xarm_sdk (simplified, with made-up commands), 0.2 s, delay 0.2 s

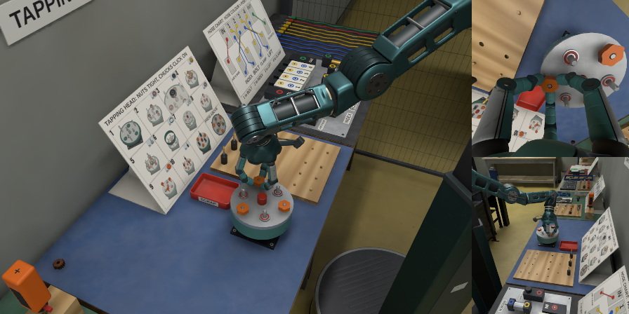R 134 484 96, 0 -1 -100, -72 70 -1, 24, tips 0 -21 151, 17 10 151, -18 10 152. Base. Camera -535 771 846, 70 -23 -68, -32 -95 -1
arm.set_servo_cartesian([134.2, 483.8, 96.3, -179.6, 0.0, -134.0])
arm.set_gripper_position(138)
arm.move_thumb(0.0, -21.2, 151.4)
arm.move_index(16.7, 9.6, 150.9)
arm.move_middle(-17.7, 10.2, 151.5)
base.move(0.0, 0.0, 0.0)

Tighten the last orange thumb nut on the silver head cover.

arm.set_servo_cartesian([135.1, 483.1, 99.7, -180.3, 0.0, -122.0])
arm.set_gripper_position(63)
arm.move_thumb(0.0, -22.3, 151.5)
arm.move_index(17.8, 9.7, 151.0)
arm.move_middle(-17.9, 10.3, 150.7)
base.move(0.1, 0.0, 0.0)
